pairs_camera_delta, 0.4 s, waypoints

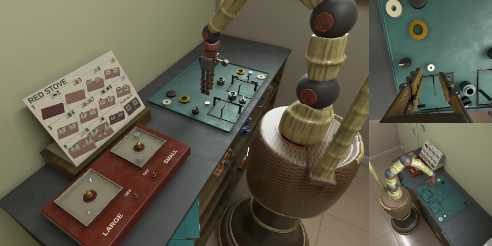R 118 -174 1236, 1 74 67, 57 -55 61, 40. Base. Camera 816, -2 -74 -67

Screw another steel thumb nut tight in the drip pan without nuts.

position x=+1 y=+59 z=+54 rotation rx=+0.3 ry=-1.3 rz=-1.5 | base forward=+0 left=+0 turn_left=+0.0
